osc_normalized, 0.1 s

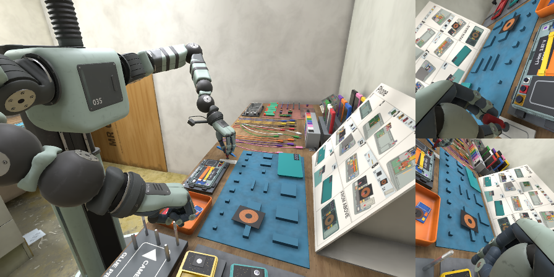R 462 -245 94, 14 14 -98, 69 69 20, 0, tips 18 37 68, 14 40 105, 5 36 63, -9 34 56. L 461 169 44, 12 -7 -99, -84 53 -14, 5, tips 12 -31 104, 20 -48 105, 5 -48 105, -9 -36 47. Base. Camera 614 -508 381, -29 88 -38, 95 29 -6

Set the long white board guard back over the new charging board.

[0.000, 0.000, 0.000, 0.000, 0.000, 0.000, 1.00, 0.000, 0.000, 0.000, 0.000, 0.000, 0.000, 0.000, 0.000, 0.000, 0.000, 0.000, 0.000, 0.004, 0.001, -0.015, -0.006, -0.007, 0.000, 1.00, 0.000, 0.000, 0.000, 0.000, 0.000, 0.000, 0.000, 0.000, 0.000, 0.000, 0.000, 0.000, 0.000, 0.000, 0.000]
